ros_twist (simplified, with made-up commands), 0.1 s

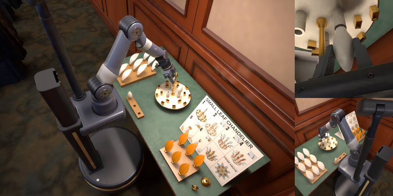R 570 -19 131, 34 -33 -88, 70 71 0, 33. Base. Camera -55 -752 1096, 31 55 -78, 88 -48 1

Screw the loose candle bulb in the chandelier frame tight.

twist: {linear: {x: 0.001, y: 0.000, z: -0.001}, angular: {x: -0.02, y: -0.03, z: -1.63}}
gripper: {position: 0.020}
cmd_vel: {linear: {x: 0.000, y: 0.000}, angular: {z: 0.00}}
